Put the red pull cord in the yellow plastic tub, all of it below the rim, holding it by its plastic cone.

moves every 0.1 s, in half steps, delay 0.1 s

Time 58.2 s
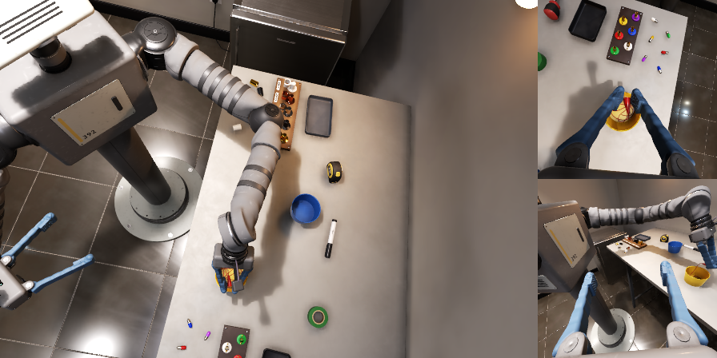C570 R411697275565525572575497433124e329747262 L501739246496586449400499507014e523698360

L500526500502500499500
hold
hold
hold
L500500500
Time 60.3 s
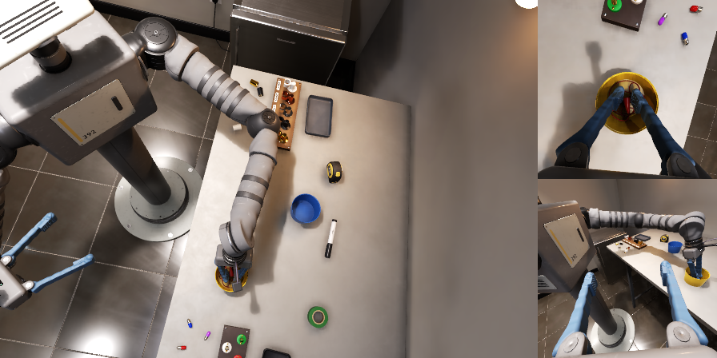C570 R411697275565525572575497433124e329747262 L502761253497593462400500508014e521704359

hold
hold
L500500500
hold
L500500500500500500510
L500500500500500500509
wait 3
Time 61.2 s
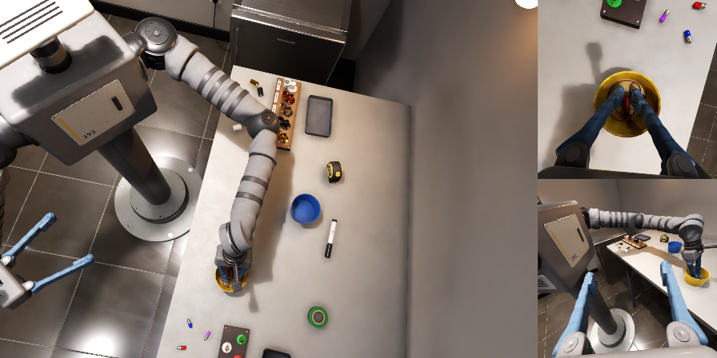C570 R411697275565525572575497433124e329747262 L502763253497593462400500508019e521706359

hold
L500498500
L500492500
L500480500
L500460500
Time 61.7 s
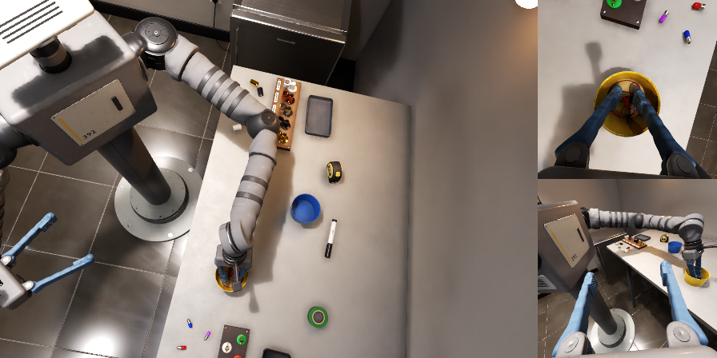C570 R411697275565525572575497433124e329747262 L502762253497593462400500508023e521705359

L500440500
L499416504
L500398508498500501540
L500394513485500500540e522468531
L502402514471500503540
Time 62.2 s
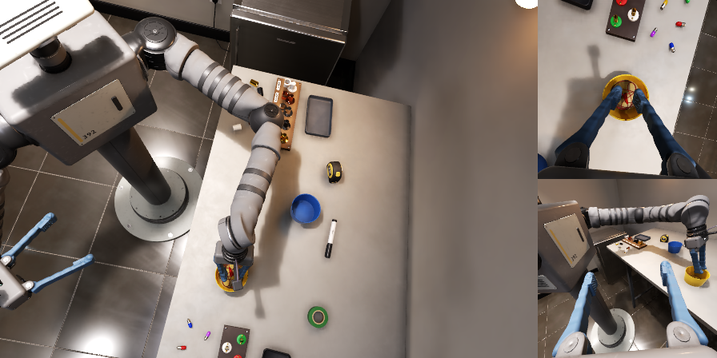C570 R411697275565525572575497433124e329747262 L502746254497592461400500508023e523697360

L501420516461500504540
L502436518458500505540
L502446520458500505540
L503452522459500504540
L502456527463500503540
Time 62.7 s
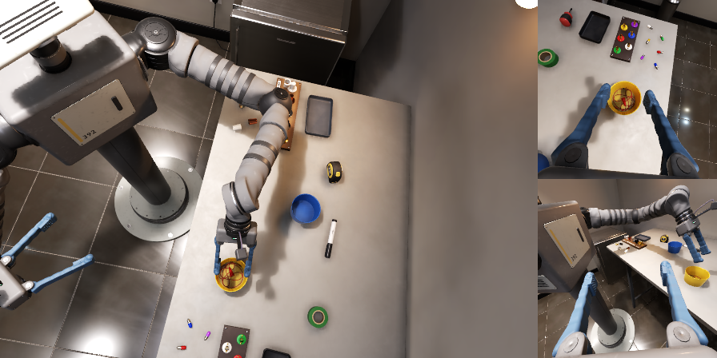C570 R411697275565525572574497433124e329747262 L503730258496577436400500508076e529700374

L501460529470500503535
L503470529480500502500
L503478522
L500488513
hold
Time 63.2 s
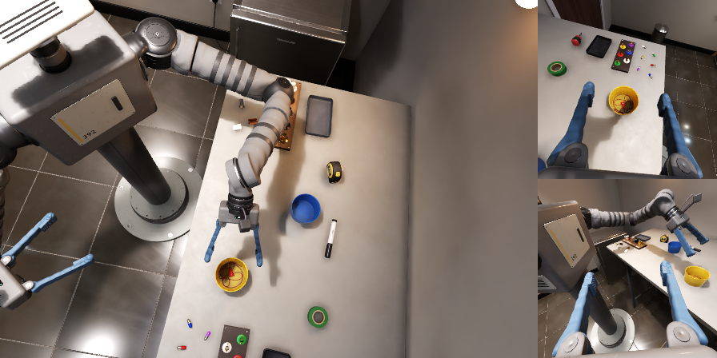C570 R411697275565525572574497433124e329747262 L503722263495564424400501507124e532706388

hold
hold
hold
hold
hold
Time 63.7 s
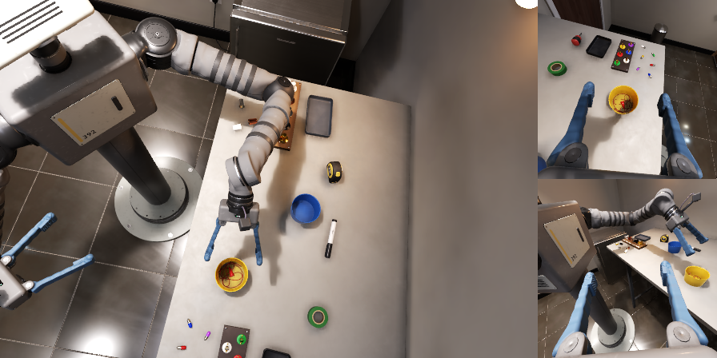C570 R411697275565525572575497433124e329747262 L503722264495565424400500507124e533706388

hold
hold
hold
hold
hold
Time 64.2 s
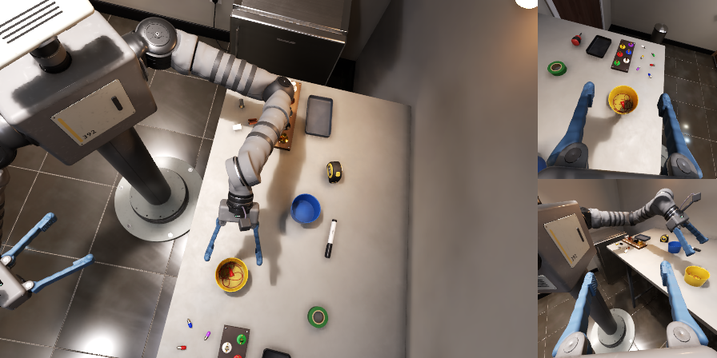C570 R411697275565525572575497433124e329747262 L503722264495565424400500507124e533706388

done
